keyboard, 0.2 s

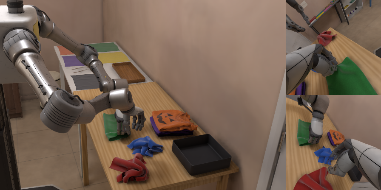R -20 793 1258, 1 100 0, 52 0 85, 34, tips 14 25 134, 25 75 136, 6 76 135, -11 76 132. L -85 924 1444, -1 100 5, -24 -5 97, 0, tips 18 -48 131, 25 -62 135, 7 -60 134, -11 -58 132. Base. Camera 1747, 2 44 90, 100 -4 0

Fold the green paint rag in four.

R> x1 L> d1 f9 s7 i1
